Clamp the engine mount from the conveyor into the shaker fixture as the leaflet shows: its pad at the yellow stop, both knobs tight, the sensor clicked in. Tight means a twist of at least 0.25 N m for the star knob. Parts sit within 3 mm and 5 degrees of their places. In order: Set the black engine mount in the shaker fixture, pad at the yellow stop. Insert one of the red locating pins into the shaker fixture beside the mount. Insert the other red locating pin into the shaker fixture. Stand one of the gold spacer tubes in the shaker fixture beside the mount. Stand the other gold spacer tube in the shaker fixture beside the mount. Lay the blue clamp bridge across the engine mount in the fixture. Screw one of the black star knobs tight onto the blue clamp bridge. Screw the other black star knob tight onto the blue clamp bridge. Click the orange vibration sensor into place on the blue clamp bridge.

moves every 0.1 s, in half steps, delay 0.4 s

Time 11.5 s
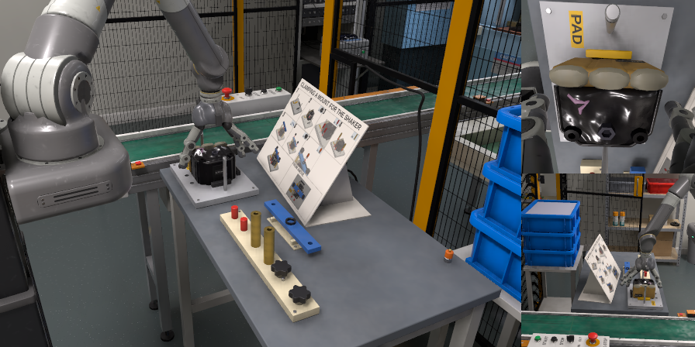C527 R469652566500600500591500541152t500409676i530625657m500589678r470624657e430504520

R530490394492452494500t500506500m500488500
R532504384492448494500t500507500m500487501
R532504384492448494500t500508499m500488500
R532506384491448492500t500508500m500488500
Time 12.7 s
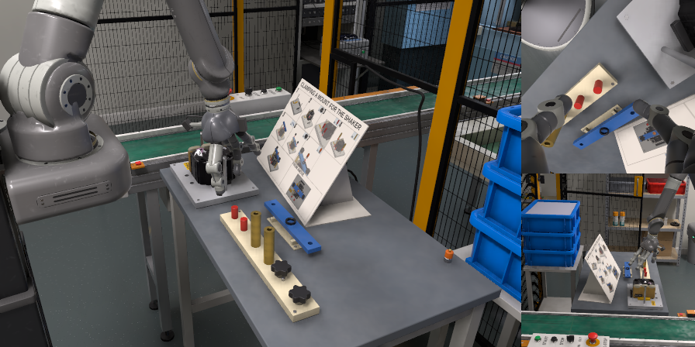C527 R484643513514599495532500595079t500440676i530625657m500543678r470624657e441484494

Rt500512500
R500500500t500512500
R500510500t500513500m500493500
R500532500t500513500m500488500
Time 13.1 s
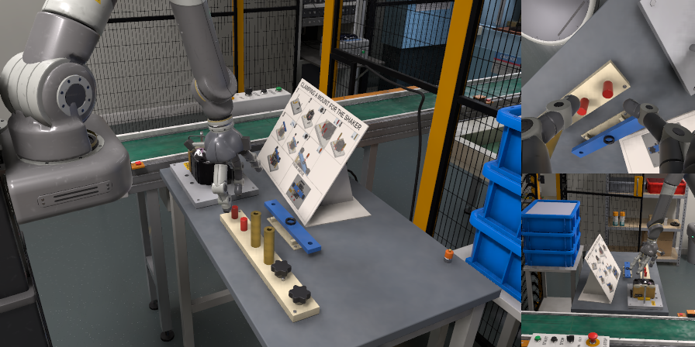C527 R486650509514599495530500595056t500451676i530625657m500530678r470624657e446489498

R500544500t500513500m500494500
R500540500t500512500m500494500
R500526500t500505498i500499500m500492497r500499501
R500512500t500503500i500500499m500498500r500501500
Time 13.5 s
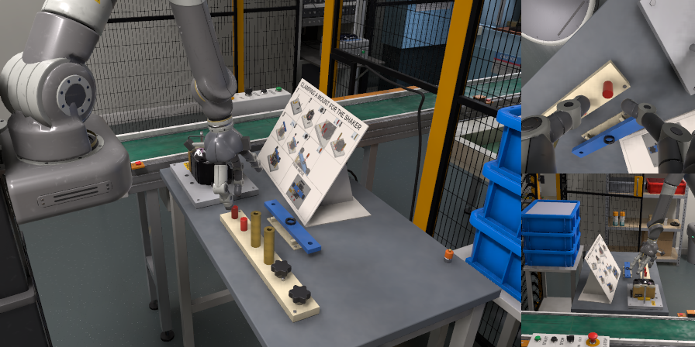C527 R486651509514599495530500595038t500465676i530625657m500527678r470624657e447490498

Rt500505498i500499500m500494498r500499501
Rt500510497i500496504m500488496r500494505
Rt500515494i500495504m500479491r500493506
Rt500514495i500492506m500480491r500492506
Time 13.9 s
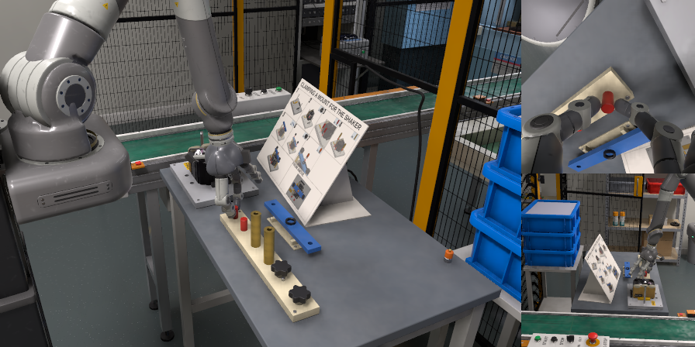C527 R486660509514599495530500595016t500478676i530624658m500517678r470624657e451496504

Rt500512496i500492506m500482493r500492506
Rt500511496i500492505m500484493r500492506
R499490498t500509497i500492505m500485494r500492505
R499470498i500492505m500486495r500492505
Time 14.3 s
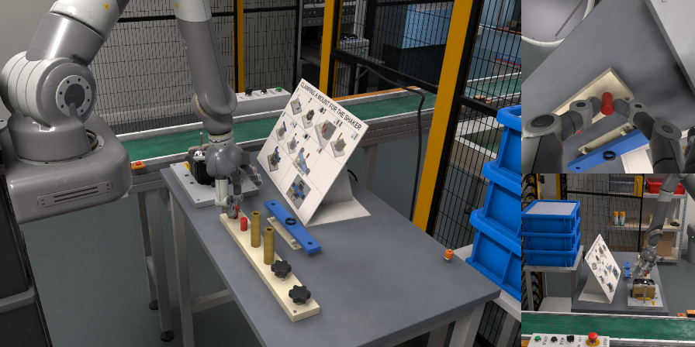C527 R486660509514599495530500595012t500480675i530621660m500516677r470620661e451496504

R502446499501496502500t500508497i500493504m500487495r500492505
R502420499502486506500i500494504m500488495r500492505
R495408510502478511500t500507498i500494504m500489496r500492504
R478412535502470514500i500494503r500493503
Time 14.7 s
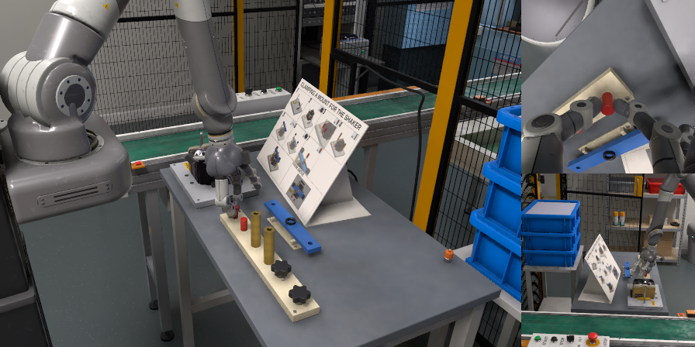C527 R486659509514599495530500595012t500481675i530610667m500516677r470610668e451496503

R458434564501464513500i500493504m500490496r500494502e470468460
R440470587500466506500t500506498i500494503e468492509
R431496600500470503500m500491497r500498501e474508537
R428504603498470501500m500492497
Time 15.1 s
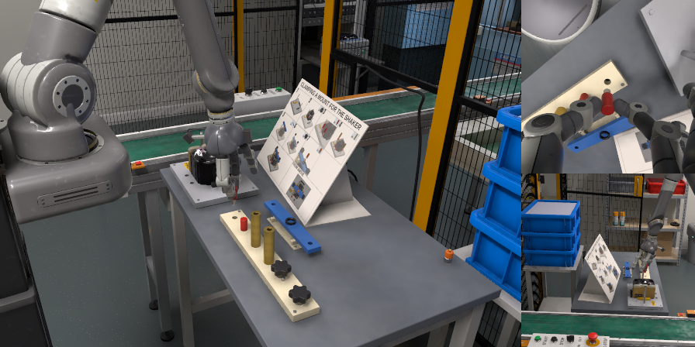C527 R485643510511599498521500598012t500480675i530603672m500516678r470600674e447483488

R430502602500470500500t500505498
R430504602501470502500
R431506600501472502500m500492497r500501500
R431510600502472499500i500501500
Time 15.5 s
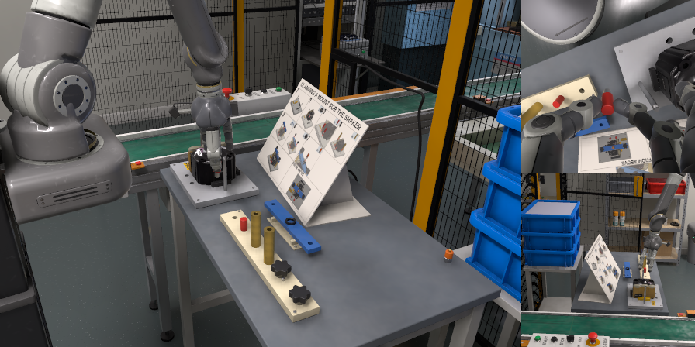C527 R473635528505600500495500600013t500480676i530595676m500516678r470595676e440480487

R439524588503474497500
R456554565505482493500
R477574541506490489500
R492570521508496488500i500498500r500499500
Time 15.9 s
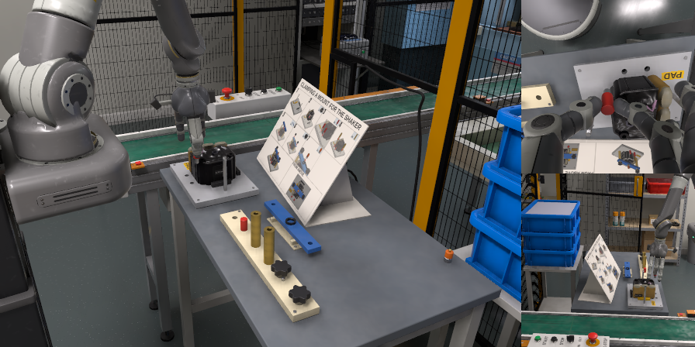C527 R457636550505600501472501596013t500480676i530595676m500516678r470595676e434485498

R499552508508500491500
R503524500
R505506496502500499500
R503500497
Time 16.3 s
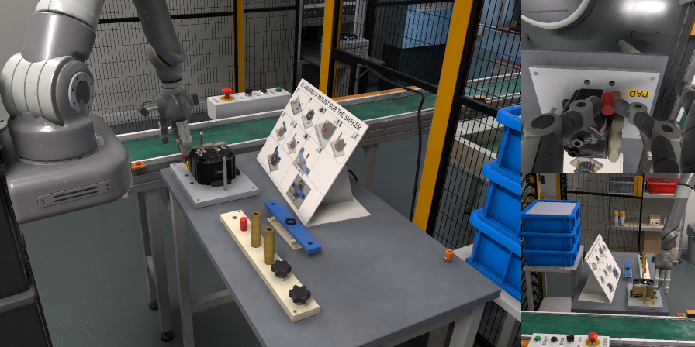C527 R447646566510599503459501591013t500480676i530596676m500516678r470596676e428494511

hold
R502502499503500500500
R503508497506500500500
R503512497507500502500
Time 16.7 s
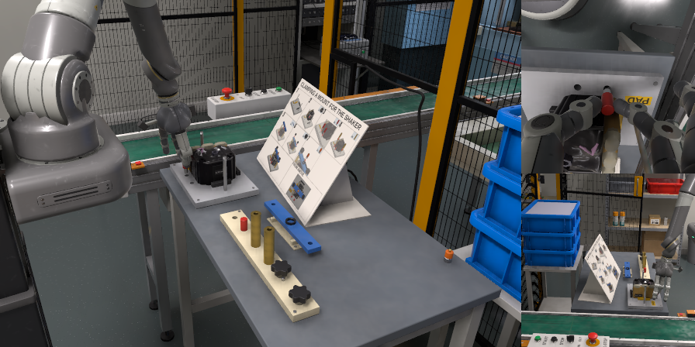C527 R447653567514599506459500591013t500480676i530594676m500516678r470594676e424499516

R502516499
R502518499
R500520500
R500520500
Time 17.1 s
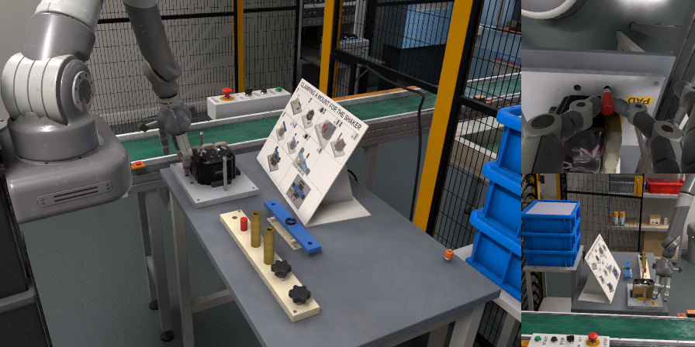C527 R447654567514599508458498591013t500480676i530594676m500516678r470595676e424499517

hold
hold
Rm500491496
Rt500506498
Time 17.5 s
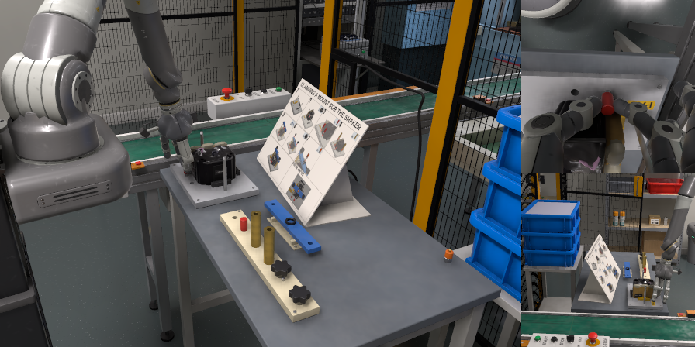C527 R447658567513599510459496591013t500480676i530594676m500516678r470595676e425501519

Rt500503499m500494498
R500500500500502500500t500501500m500499500
R500500500500506500500t500499500m500501500
R500500500500506500500t500497500m500502500
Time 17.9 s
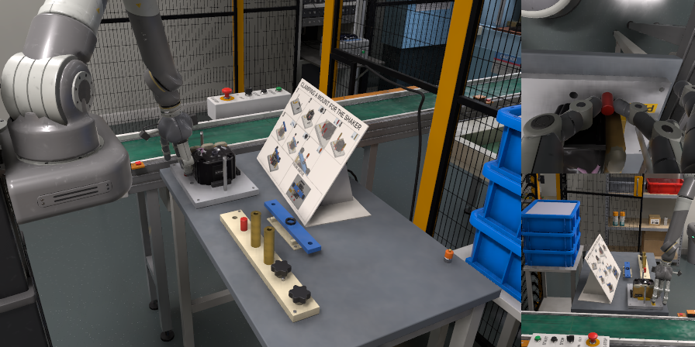C527 R447660567513599510458496591013t500480676i530594676m500516678r470595676e425502519

R495486497498502501500t500496500m500503500
R484456490498496504500t500493500i500506498m500507500r500506498
R478422487494494508500t500492500i500518491m500510500r500517491
R485394489489496515500i500520489r500520489
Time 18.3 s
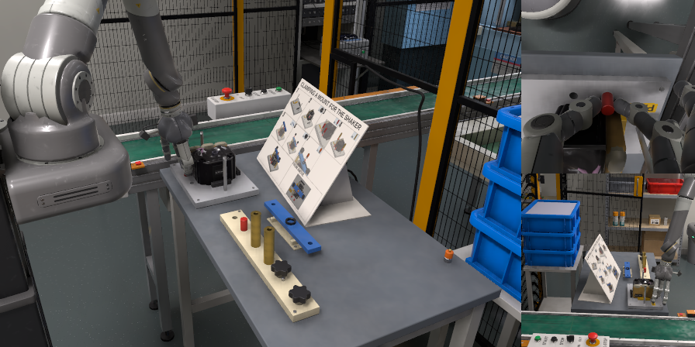C527 R447660567513599510460496592015t500479676i530594676m500518678r470595676e425502520

R507396478488504516500i500518488r500516489
R539430444491518511500i500513490r500513490
R560468413496528501500i500509493r500505496e511462445
R569490400500532494500i500506495r500506495e499470456
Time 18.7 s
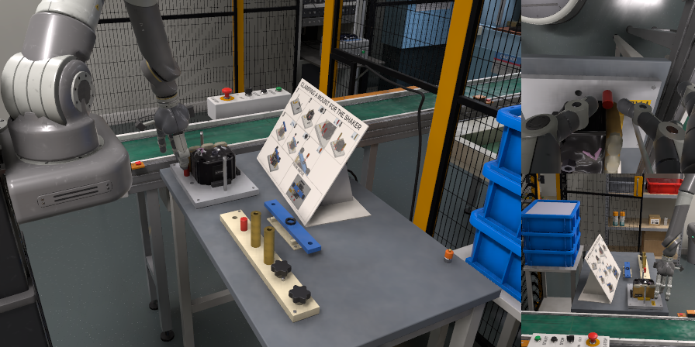C527 R444650565510599508459497591028t500473676i530602673m500524678r470602673e427495513

R572500397501534492500r500505496
R573502396499534490500r500505496
R575502397499534490500i500503497r500504496
R573502398498534489500
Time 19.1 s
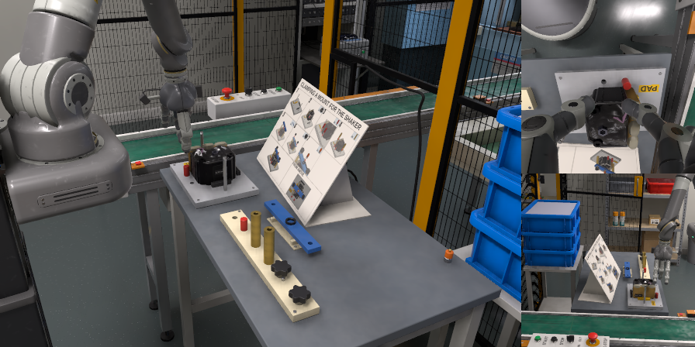C527 R451634553504600502470500595036t500470676i530622660m500529678r470618663e433484498

R573504398498534489500r500503497
R570506398498532489500r500505496
R569516400496530490500
R563540408496526490500r500503497
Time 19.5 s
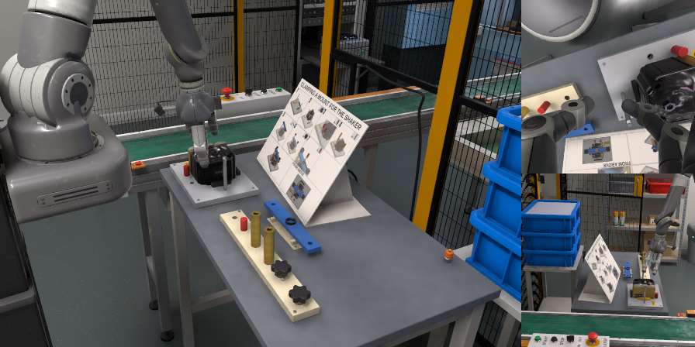C527 R468635531511599501496499600036t500469676i530622660m500529678r470622659e434479490

R552562425496520493500
R532566451
R514554474500502497500
R505526490500500497500
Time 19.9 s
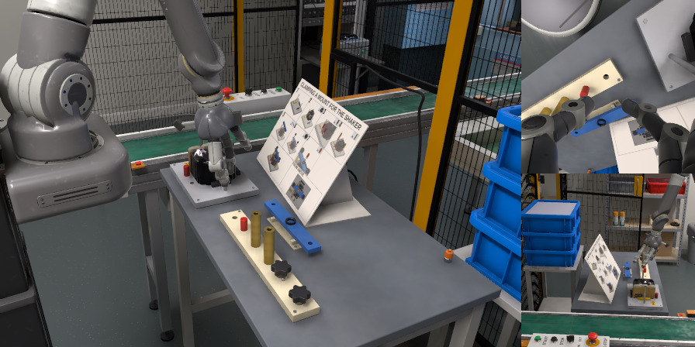C527 R484637508518598497521500598036t500469676i530622659m500529678r470624658e437479487

R500506497
R498500501
hold
R500508500t500507500i500502498m500493500
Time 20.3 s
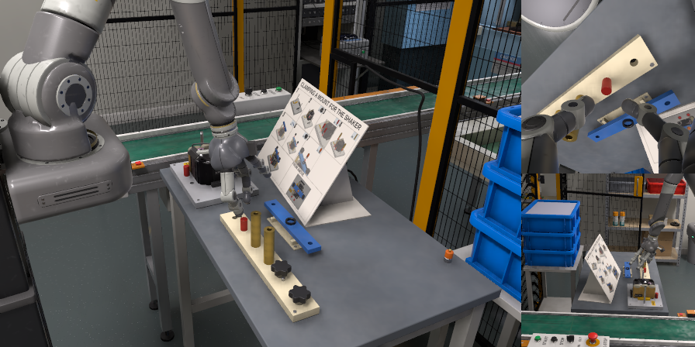C527 R492650496521598494530500595036t500469676i530622659m500529678r470625657e447488496

R499530498t500506500m500494500
R499546498t500508498i500501499m500488497r500497503
R501542502t500504500i500503497m500496500r500500501
R501526502t500504500m500497500
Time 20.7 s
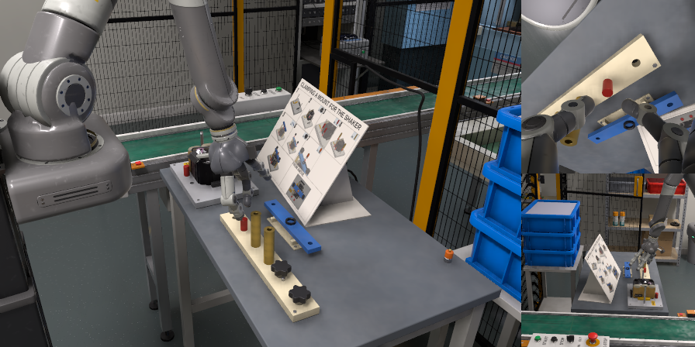C527 R492650496522597493530500595036t500469676i530622659m500529678r470625657e447489497

R499510498t500503501m500498502r500501499
Rt500501500m500499500
Rt500510496i500501499m500485494r500498501
Rt500516494i500497503m500476490r500494505
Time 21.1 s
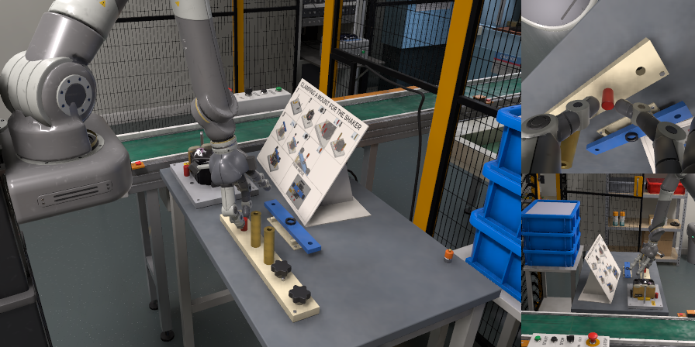C527 R492659496521597493530500595019t500477675i530621660m500519677r470624658e451496503

Rt500514495i500493505m500481492r500491507
Ri500492506m500480492r500493505
Ri500492506m500481492r500495503
R500492500i500492505r500499501
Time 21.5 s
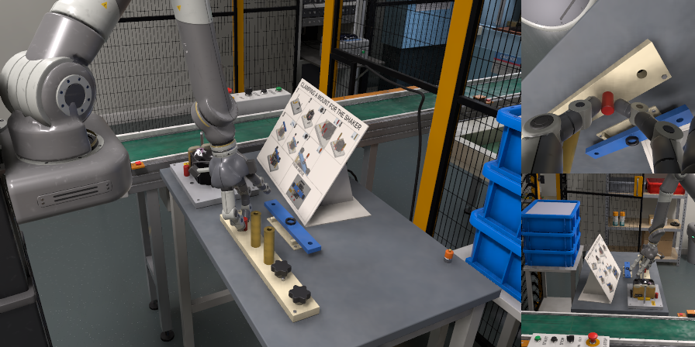C527 R492660496522597493530500596014t500479675i530620661m500517677r470622659e452497504

R500470500t500512496i500494504m500482493
R500450500500498503500
R502436499502488511500t500511496i500496502m500483493r500501499
R504428499505482517500t500510496i500497502e515436381
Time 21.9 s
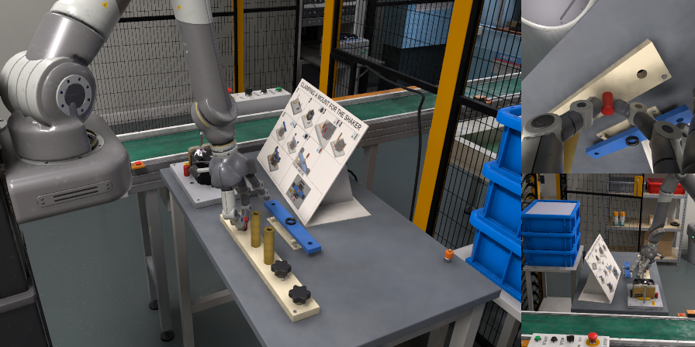C527 R492660496522597493530500596012t500481675i530612667m500516677r470607671e452497504

R495424512505474517500t500509497i500497501m500485494e497444391
R470424545503462519500i500497501e486454411
R453442573500456516500t500508497i500498501m500486495e482472455
R440478592501458510500i500496502m500487495e480494507
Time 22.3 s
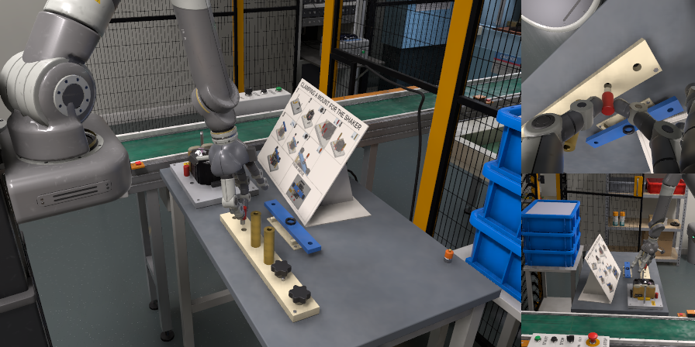C527 R491650496518598495526500597012t500481675i530605672m500516677r470607671e451488493

R431500603501462504500t500508497i500496502e480508538
R426504607498464501500t500507497m500488495e481512546
R427504604500462500500i500497501e481514546
R428504603501462502500e481516546
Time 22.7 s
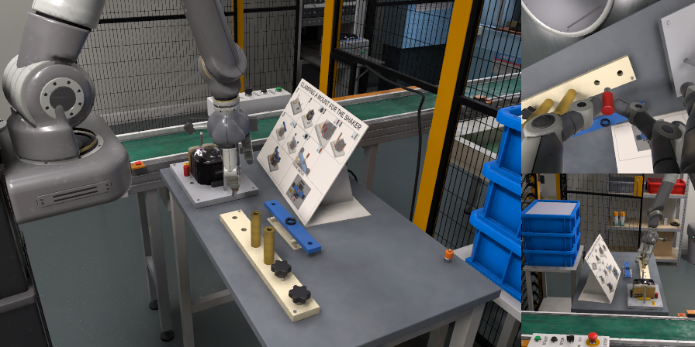C527 R486635504507600500499500600012t500481675i530601673m500516677r470603673e448477475

R430506602501464502500i500497501
R431510600503464500500
R442528585506470495500t500509497m500486495
R462556560509480486500
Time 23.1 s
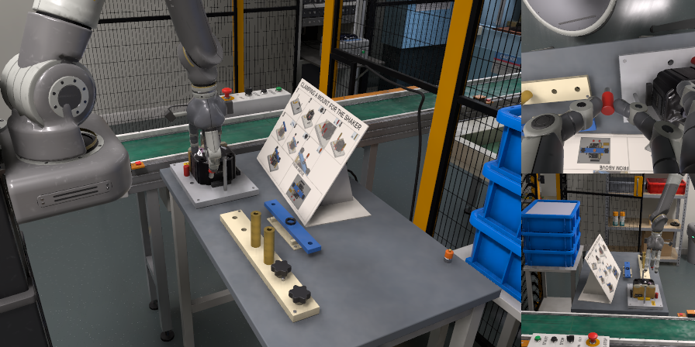C527 R470635528506600501470501595012t500481675i530597675m500516677r470603673e443480485

R479572537514488482500e447540576
R490568519514496482500e433540569
R497550505511500488500
R502524499508500493500t500508497m500488495
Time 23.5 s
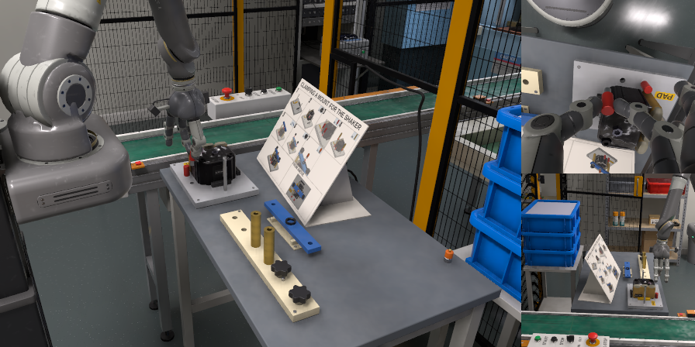C527 R455638549506600503446501584012t500480675i530594676m500516677r470603673e438485497

hold
hold
hold
R500500500
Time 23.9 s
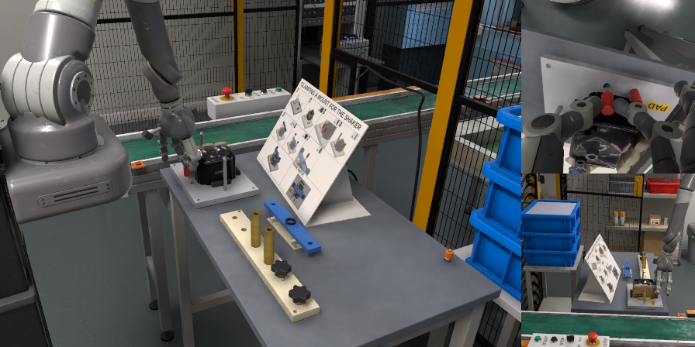C527 R452653555517598512442500581012t500481675i530594676m500516678r470603673e426494511

hold
R502506499503500500500
R504512499504500502500
R503516500504500502500
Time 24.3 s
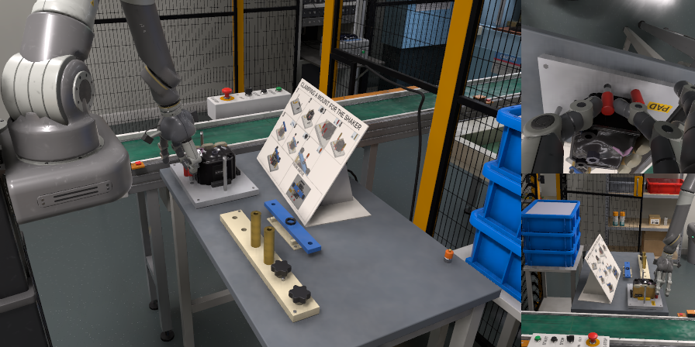C527 R452653555518597513442500581012t500481675i530594676m500516678r470603673e423494512

R500516500
R500518500
R502522499
R502518499
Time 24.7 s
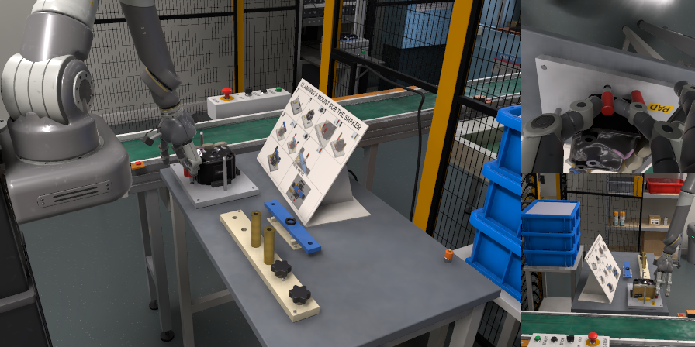C527 R452655555518597515442498581012t500481675i530594676m500516678r470603673e423495513

hold
hold
hold
R501500502500504500500t500505498m500492497r500499500
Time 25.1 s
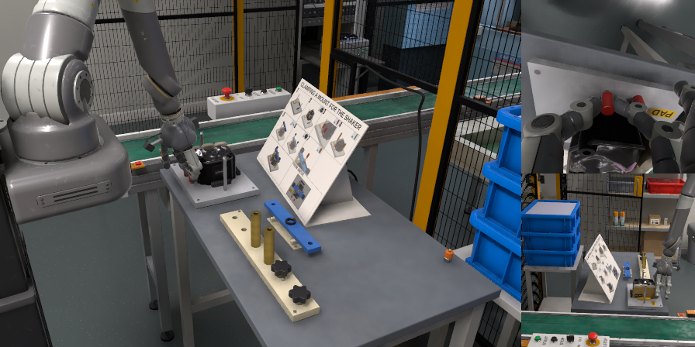C527 R452659555517597516442497581012t500481675i530594676m500516678r470603673e422499517

R501500502500506500500t500501500m500499500r500501500
R501500502498506501500t500499500m500501500
R500494500t500497500m500502500
R489466494498498504500t500496500m500503500r500502499
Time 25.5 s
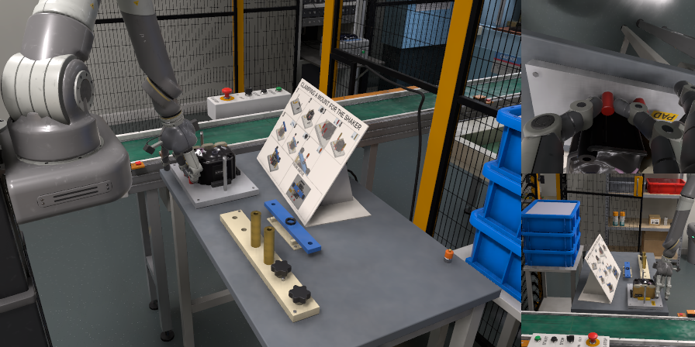C527 R452660555518597516442497581012t500481675i530594676m500516677r470603673e421499518

R477436489495494507500t500493500i500506497m500507500r500504498
R484430490492496509500t500488500i500516491m500513500r500512492
R495438497489498512500i500520488r500509494e564462439
R498442501486500515500i500519488r500513490e550472448
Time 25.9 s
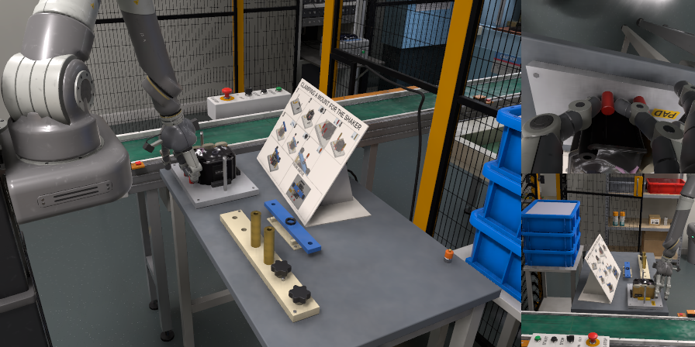C527 R452659555517597515444497583017t500478676i530594676m500518678r470603673e422499517

R497440500486500515500i500515490m500503500r500510492e540476452
R514442474489514515500i500509493r500509493e536476447
R542450439489534515500t500499500i500505496r500505496
R564468415494546511500i500503497r500504496
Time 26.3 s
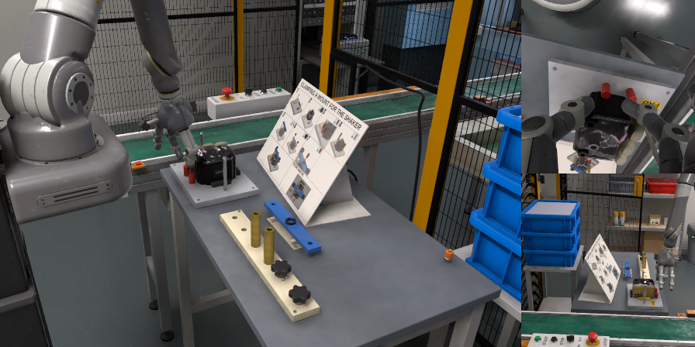C527 R449644553510599509442498581039t500468676i530611667m500530678r470613667e432488504

R573490401497554505500
R575502397497556503500
R575502397498556501500
R576502396500556500500i500503497
